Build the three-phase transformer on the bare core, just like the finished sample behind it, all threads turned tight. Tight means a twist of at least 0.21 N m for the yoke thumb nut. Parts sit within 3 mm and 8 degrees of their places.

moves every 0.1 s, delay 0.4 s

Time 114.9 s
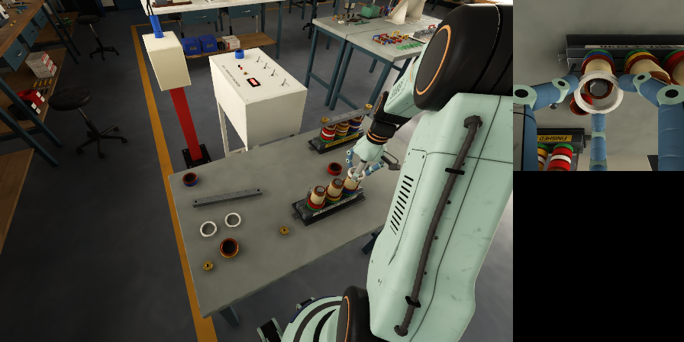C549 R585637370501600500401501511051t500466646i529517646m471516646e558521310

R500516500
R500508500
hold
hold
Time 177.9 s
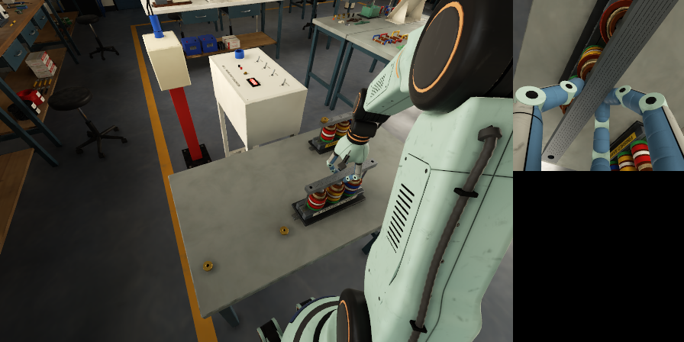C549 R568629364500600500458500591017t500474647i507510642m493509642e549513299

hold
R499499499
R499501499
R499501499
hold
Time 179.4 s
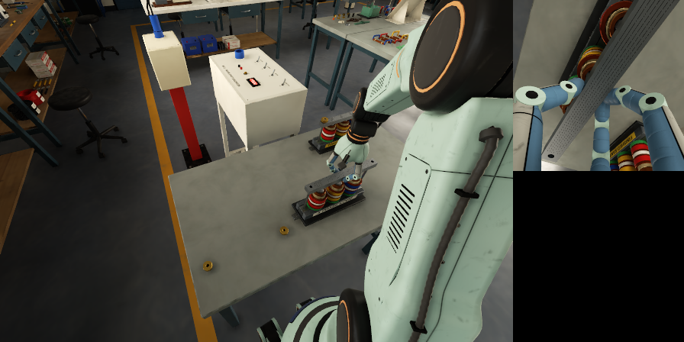C549 R567629364500600500457500590017t500474647i507510642m493509642e549513299

R499502499
hold
hold
hold
R500495500
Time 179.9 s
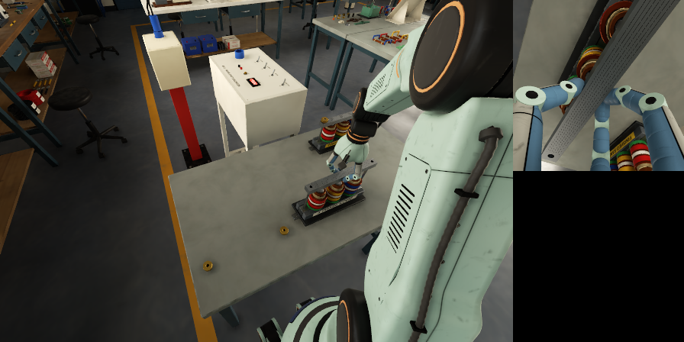C549 R567630364500600500457500590017t500474647i506510642m493509642e549513299

R500492500
hold
R500495499
hold
hold
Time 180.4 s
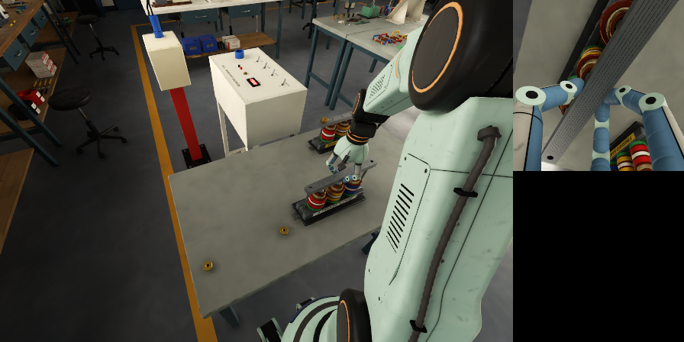C549 R567629364500600500457500590017t500474647i506510642m493509642e549513299

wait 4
R499497498
R499498498500499500500
R499500498
R499501498
R499500498
hold
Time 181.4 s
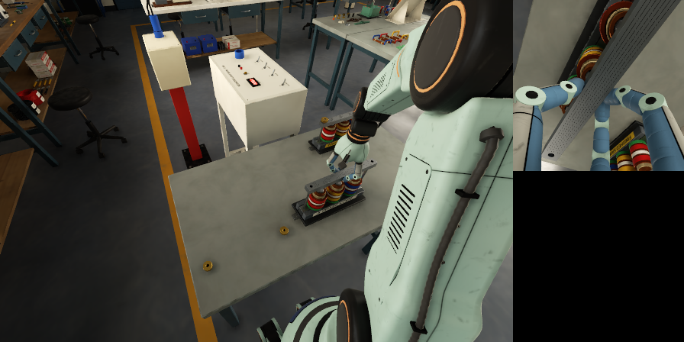C549 R567629364500600501456499590017t500474647i506510642m493509642e548513298

hold
R499504498
R499510498
R499511498
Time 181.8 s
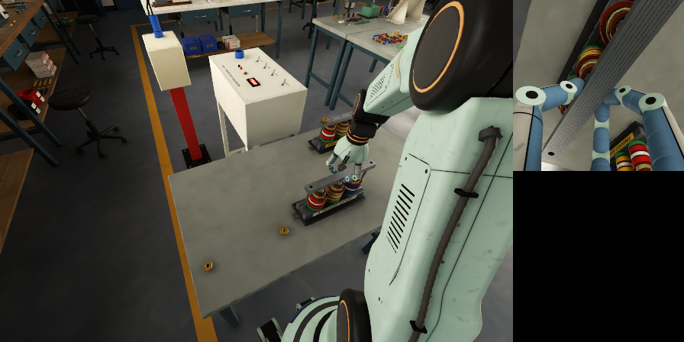C549 R567630364500600501456499590017t500474647i506510642m493509642e548513299

R499509498
R499504498
hold
hold
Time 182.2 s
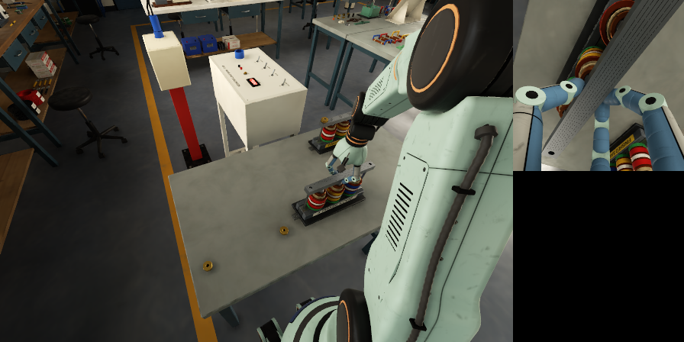C549 R567633364500600501456499590017t500474647i506510642m493509642e549515301

hold
R499501498t500522490i496489495m505490495
R499500498t500499500i499500500m501500500
R499491498t500498500i502501500m498501500
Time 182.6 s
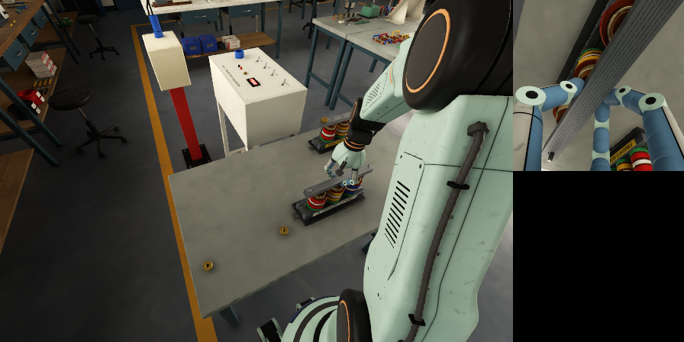C549 R567636364500600501456499590017t500474647i506510642m493509642e549515302

R497481497t500496500i504501500m496501500
R489471493500497500500t500491499i516506501m486505501
R479468488500493500500t500492500i518506503m483506503
R467479481499489500500t500497500i516505503m485505503
R458494475499486500500i510502502m491502502
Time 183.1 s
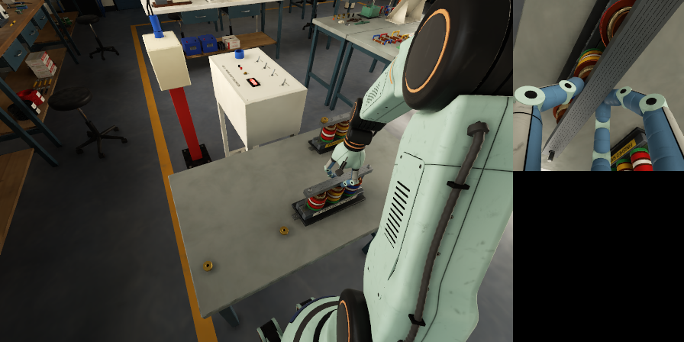C549 R567633363500600501456500590021t500472647i507512643m491511643e549514300

R453503473500484501500t500502500i506500502m495501502
R452506473500484501500
R453508473499485500500t500501500
R453508473499485500500m499500500
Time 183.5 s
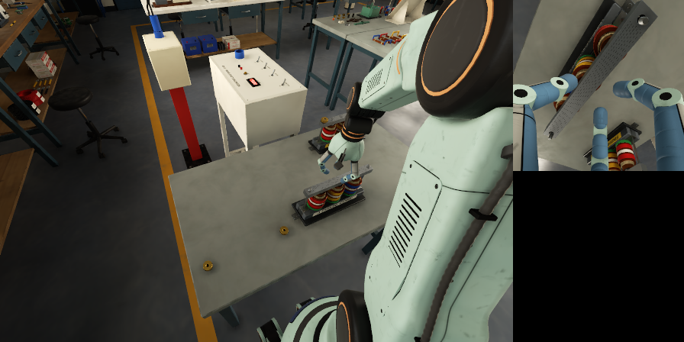C549 R558623359500600501448500585045t500465647i522516645m477516645e544509291

R452508473500484501500
R452508473500484501500
R453508473499485501500
R452507473499485501500
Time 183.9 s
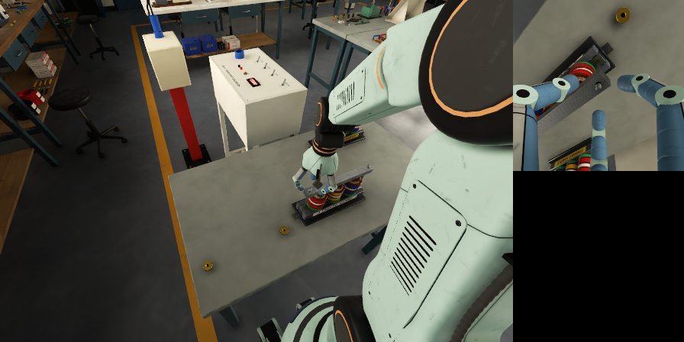C549 R538625347501600501429500570050t500467647i528516647m472517647e539506282

R452508472500484501500
R453508473500484501500
R453508473499484501500
R451508473499484501500
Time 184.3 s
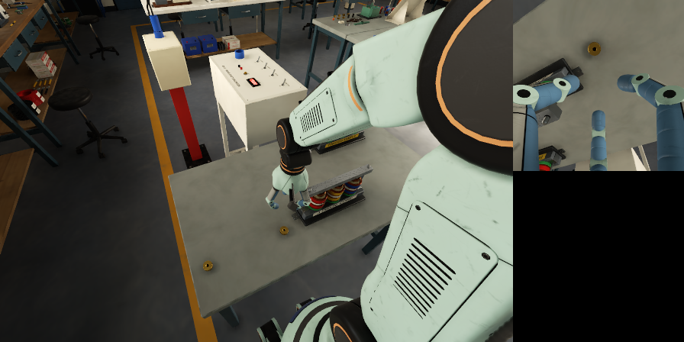C549 R515629333501600500413500549050t500467647i528516647m472517647e535505277

R452508473499485501500
R451509472499484501500
R452509473500484501500
R452509473500485501500
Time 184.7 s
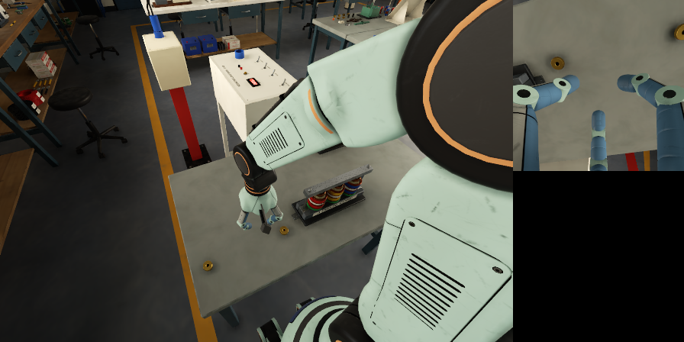C549 R497632323501600501404500530050t500467647i528516647m472517647e532506277

R455512475499486501500
R462516479499488501500
R477517487499492501500
R490517495
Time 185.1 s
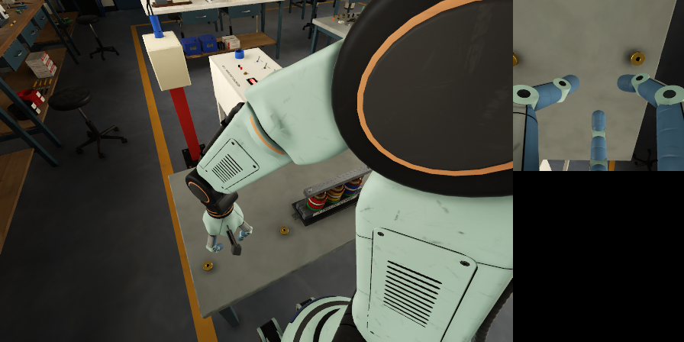C549 R473636310500600501400500503050t500467647i528516647m472517647e520509280

R497511499
hold
hold
hold
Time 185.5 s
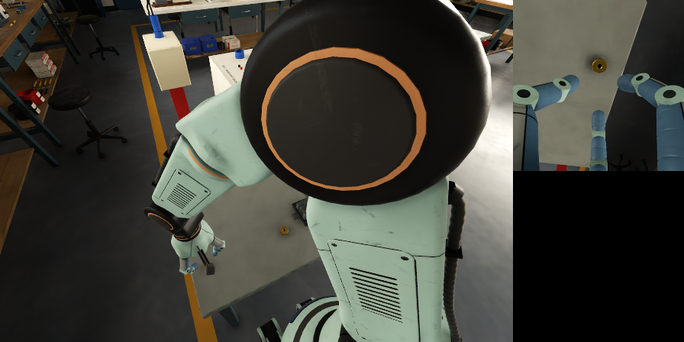C549 R460642302500600500401500488050t500467647i528516647m472517647e510513282

hold
hold
R500500501
hold
R500500501
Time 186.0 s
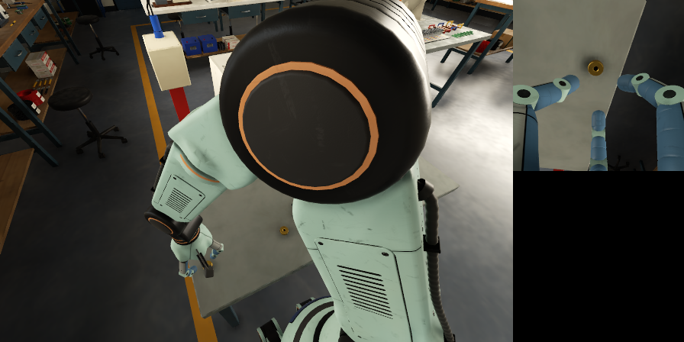C549 R459644302499600500401499488050t500467647i528516647m472517647e509514282

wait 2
R501507502t500505500i496498500m504498500
R502516503t500508498i489494497m510494497
R501528503501500499500t500504500i496498500m503498500
R500536502t500510497i487493495m512493496
R500538500t500499501i503502501m498501501
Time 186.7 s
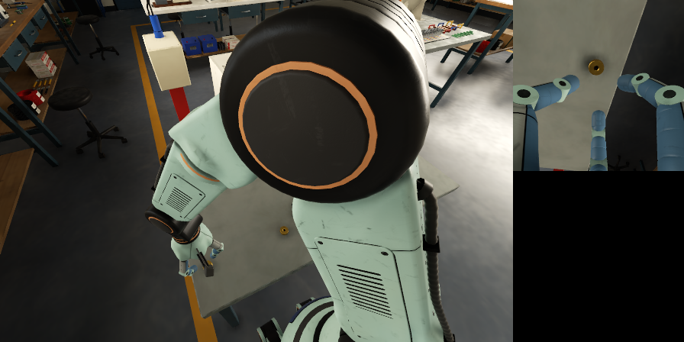C549 R460645303499600500401499488048t500468647i528516647m472516647e508514283

R501535500t500498501
R501525500m494503502
R500516500
R500508500
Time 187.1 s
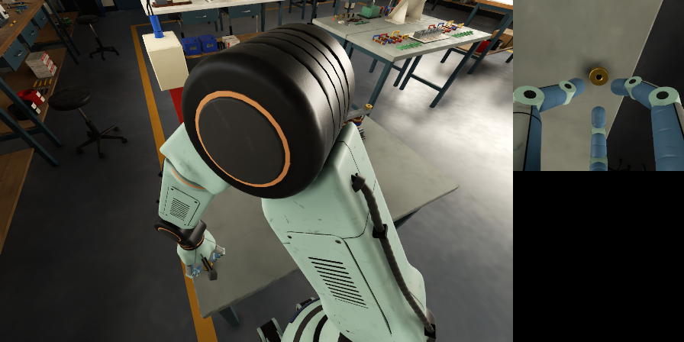C549 R460660303501600500401501488028t500477645i518511644m481511644e498522288

hold
hold
Rt500506500i495497500m505498500
Rt500502500i499499500m501500500
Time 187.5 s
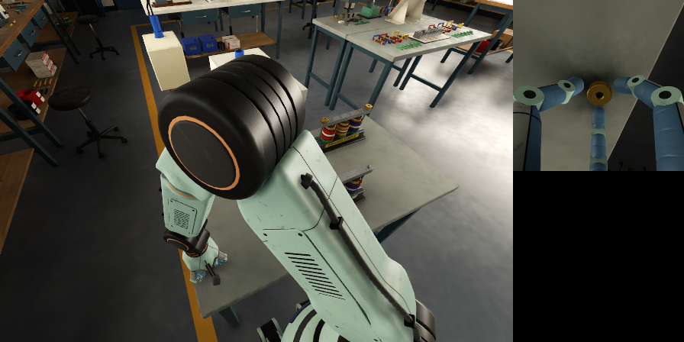C549 R460668303501600500401501488040t500472647i524514646m476514646e493526291

Rt500506498i493496498m507496498
Rt500505500i496497500m504498500
hold
Ri498499501m502499501
Ri496498500m503498500
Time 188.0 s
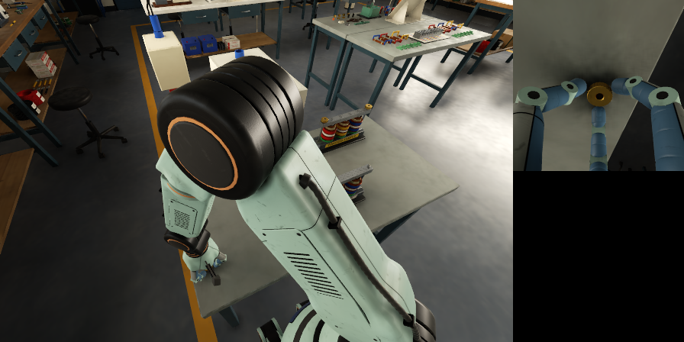C549 R460668304500600501401500488033t500476646i522513646m478513646e493527291

Rt500499500i500501500m504498500
Rt500504498i495497498m504497498
Rt500509496i490494495m509495495
R500499500t500511496i488493494m510494495
R502492501500499500500m510494495
R506484503500497500500
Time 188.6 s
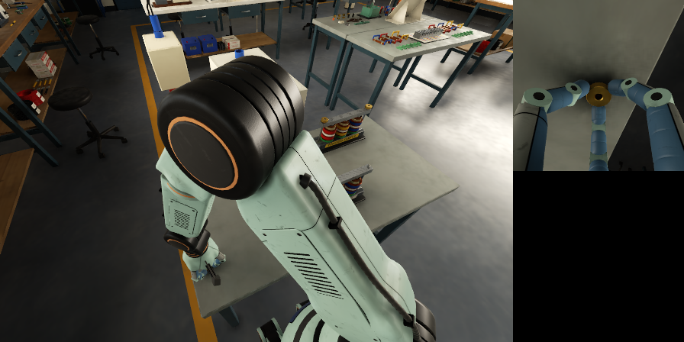C549 R460668304500600501401500488026t500479647i519511647m482510647e493527291

R519480511500493500500t500508496
R532478520500488500500t500509496i489493494m511493494
R540478525499485500500t500510495i487492493m513492493
R542478526500483500500t500512495i486491493m514491493
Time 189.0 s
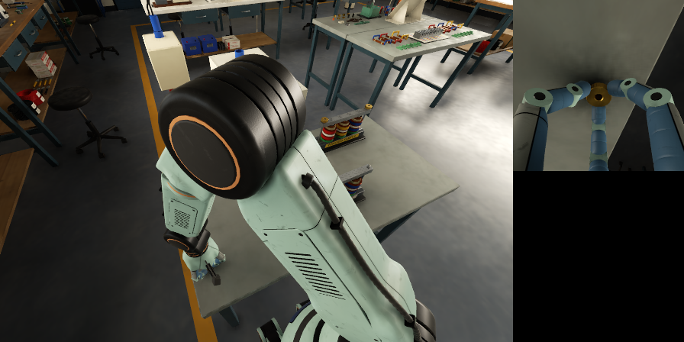C549 R461665304500600501401500487023t500482646i517510646m483510646e496524290

R542477526500483500500t500512494i485491492m515491492
R543476526500483500500
R543477526500483499500
R543477526500483499500
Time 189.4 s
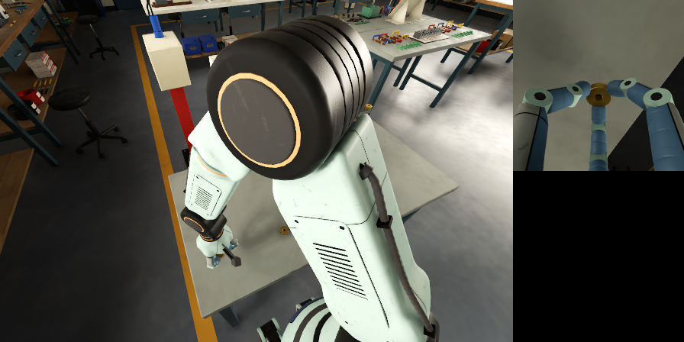C549 R475656312500600500405500469022t500482646i517510646m483510646e511516291

R542477526500484499500
R544476527501483499500
R544477527501483500500
R543477527500484500500
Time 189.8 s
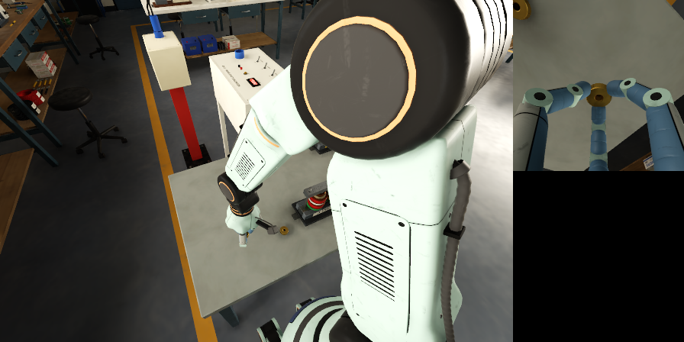C549 R493646323499600500416499446022t500482646i517509646m483510646e525510287

R542477526500484499500
R542477527501483499500
R541478525501484499500
R537481523500486499500
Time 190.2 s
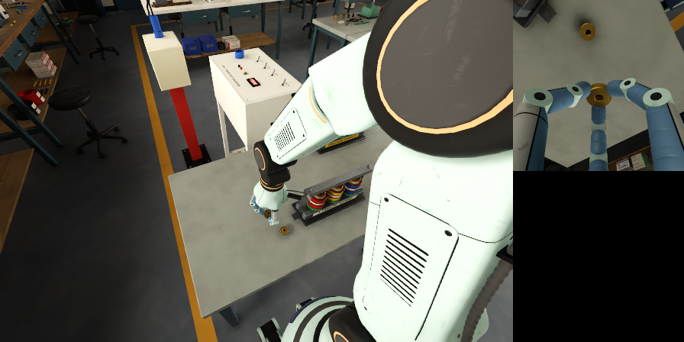C549 R512636335499600500432499427022t500482646i517509646m483510646e534507283

R528487518500489499500
R518493511500493499500
R508497505
R502500501501499499500
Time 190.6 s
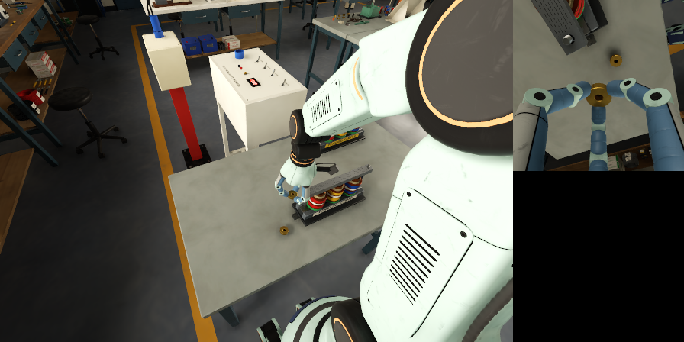C549 R528627344499600500449500414022t500482646i517509646m483510646e538506281

hold
R500500500
R501500501500499500500
R505502501499494500500
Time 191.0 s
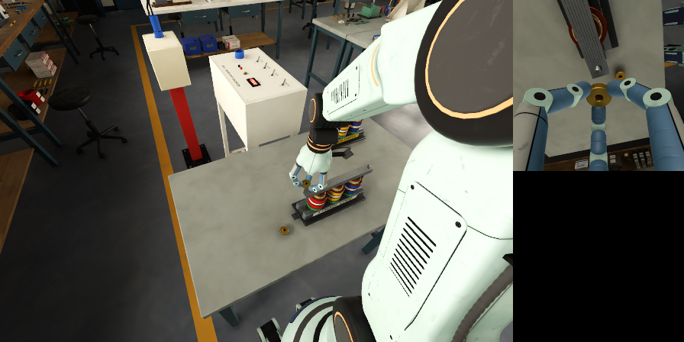C549 R537623349500600500459500409022t500482646i517509646m483510646e539507282

R509504501499488500500
R510506502500487500500
R508508502500488500500
R505509501500493500500t500511495i485493492m515491491
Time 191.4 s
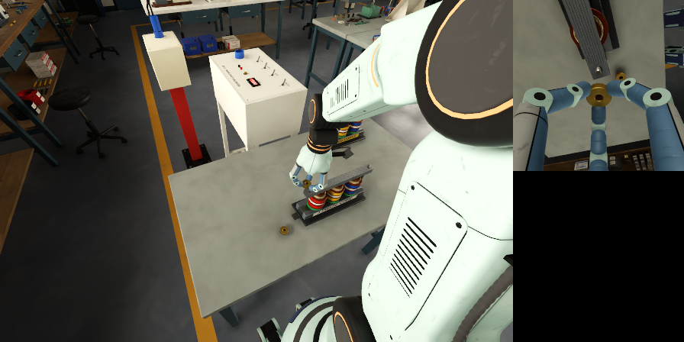C549 R537624349500600501461501408022t500482646i517509646m483510646e539507283

R502508500
R500507500
R499506500t500507497i490495496m511494495
hold
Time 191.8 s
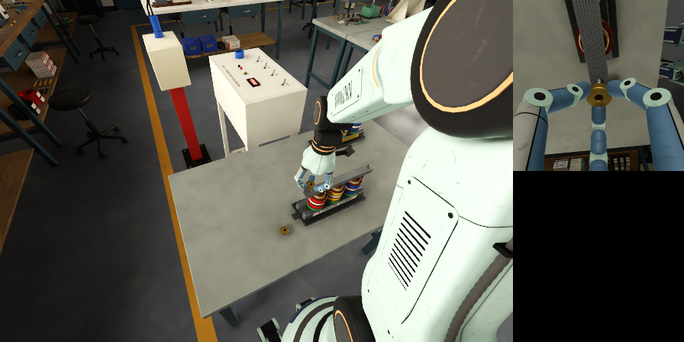C549 R541626350500600500477500403022t500482646i517509646m483510646e540507285

R500501500t500508497i489494495m512493494
Rt500509496i487493494m513492493
Rt500511496i486491493m515491492
R500501500500504500500t500511495i485491492m516491491
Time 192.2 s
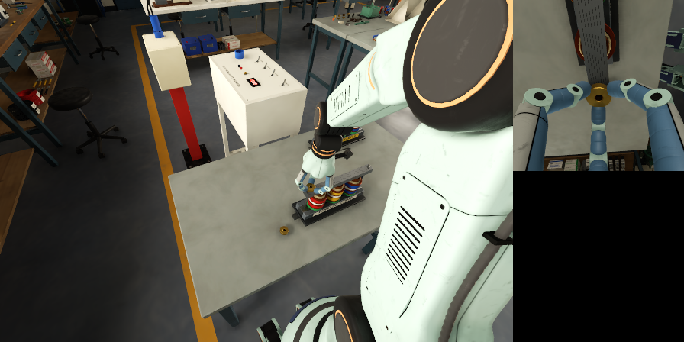C549 R541629350500600500479500402022t500482646i517510646m483510646e540508287

R500501500500523500500
R500501500500544500500
R500501500500554499500
R500501500500556499500
R500501500500556500500
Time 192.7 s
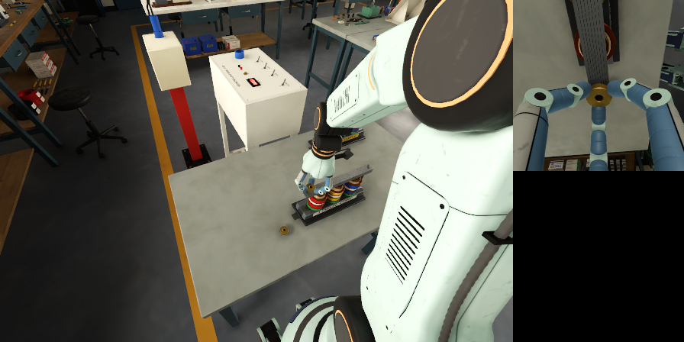C549 R541629350500600500472500404022t500482646i517509646m483511646e540508287

R500501501500556500500
R500501501500556500500i484493492m514490492
R500501501500557500500
R500501501500556500500
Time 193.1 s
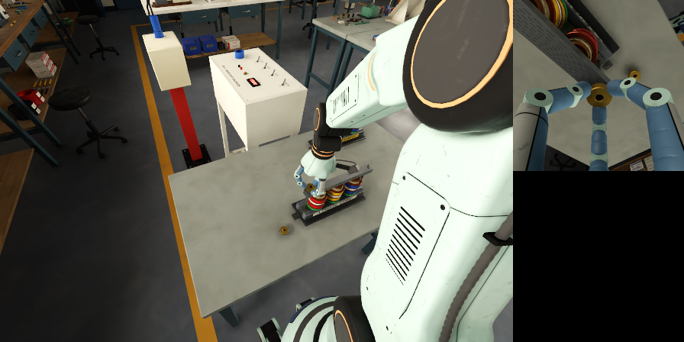C549 R541629350501600500412501452022t500482646i517509646m484511645e540508287

R500501501500556500500
R500501501500556500500
R500501502500556500500
R500501502500555500500
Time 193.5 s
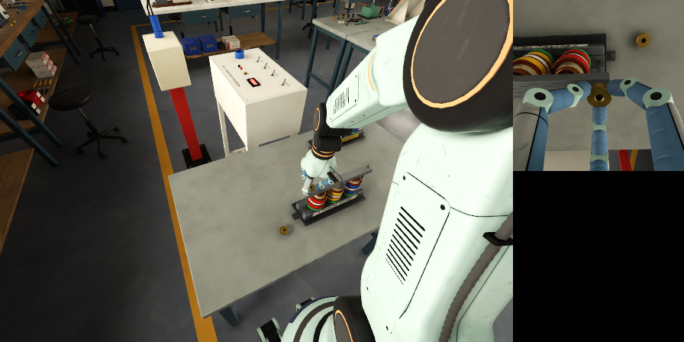C549 R541630350500600500406500534022t500482646i518509646m484511645e540508287

R501501501500556500500i483494492m514490492
R501501501500557500500
R501501501500555500500
R501500501500555499500
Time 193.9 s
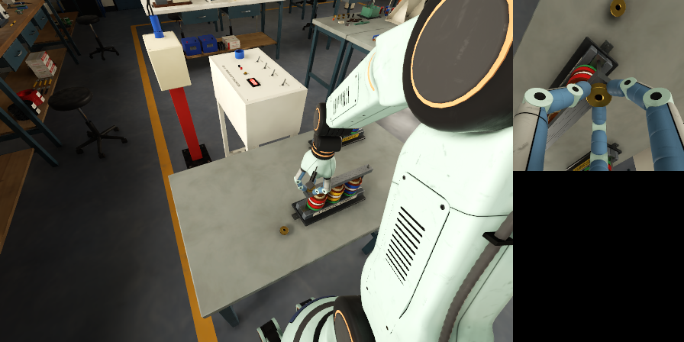C549 R541630350500600500461500592022t500482646i517509646m484510645e540508288

R501500501500557499500
R501501501500557500500
R501501501500557500500
R501500501500556499500
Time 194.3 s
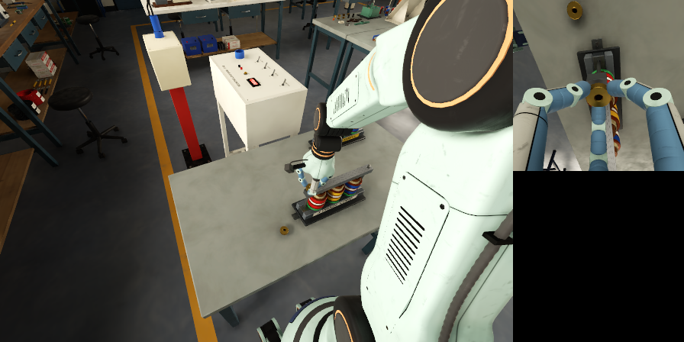C549 R541630350500600500542500591022t500482646i517509646m484510645e540508287

R501500500500556499500
R501501500500557500500
R501500500500556500500
R501500500500555499500
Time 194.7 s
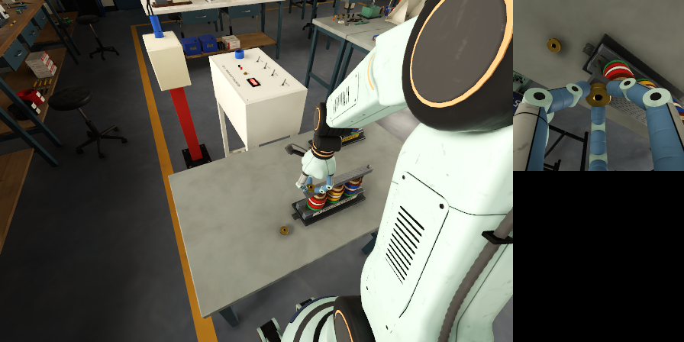C549 R541630350500600500596500529022t500481646i517509646m483509645e540508288

R500501500500555499500
R500500500500555500500
R500500500500552500500
R500500500500533500500
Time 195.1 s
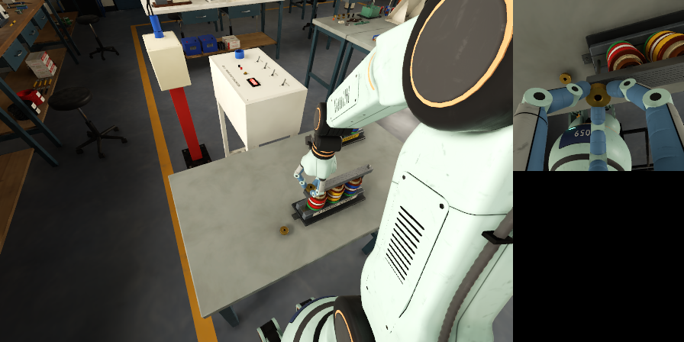C549 R541630350500600500590500457022t500481646i516509646m483509645e540508287

hold
hold
Rt500510496i488494494m513493493
Rt500507497i491496496m510494495
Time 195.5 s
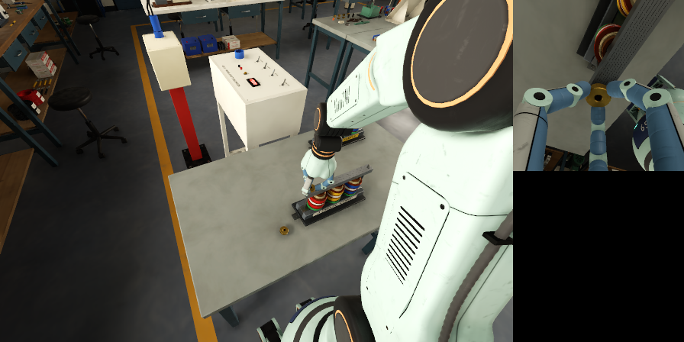C549 R541630350500600500525500403022t500482646i516510646m483509646e540508287

R500501500499498500500t500502499i497498499m504498499
R500502500499493500500t500499500i501500500m499500500
R500502500500475500500t500497500i503501500m497501500
R500502500500455500500t500495500i504502500m496502500
R500501500500446500500
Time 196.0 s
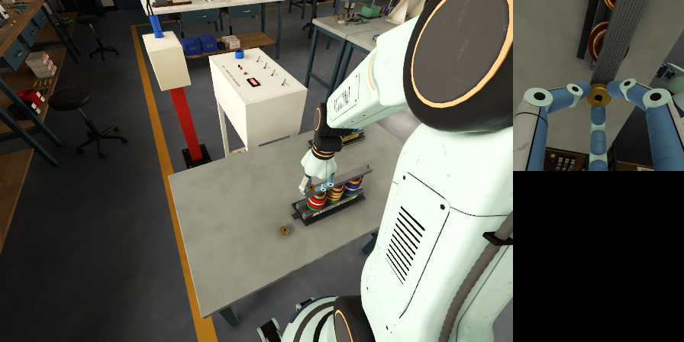C549 R541630350500600501521501402022t500482646i516510646m482510646e540508287

R500500500500444500500m498502500
R500500500500445501500t500498500i502501500m500501500
R500500500500445501500t500498500i502501500m500501500
R500500500500444501500
